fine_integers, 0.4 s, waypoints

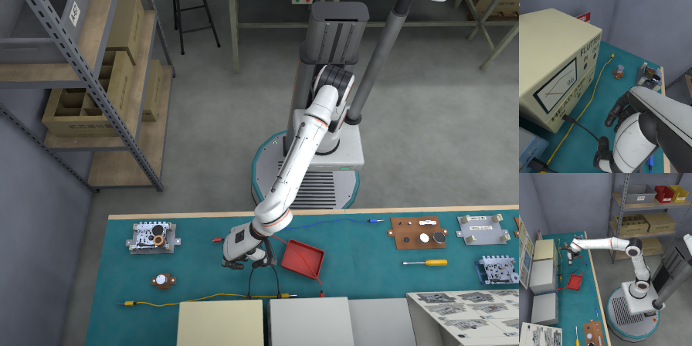R 645 -309 71, 26 24 -94, 4 -97 -24, 11, tips 24 44 155, 25 90 157, 9 61 105, -14 57 94, -30 56 84. Base. Camera 840 -290 1164, -44 1 -90, 0 100 1
64548,-30948,7065,-28708,-129,-3832,1088,2402,4352,15483,2473,9020,15666,908,6119,10491,-1402,5687,9371,-3014,5585,8447,0,0,0

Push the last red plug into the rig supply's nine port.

61091,-33277,6087,-28449,6516,-2524,1132,2397,4336,15506,2473,8976,15660,904,6134,10459,-1408,5679,9358,-3044,5589,8391,0,0,0
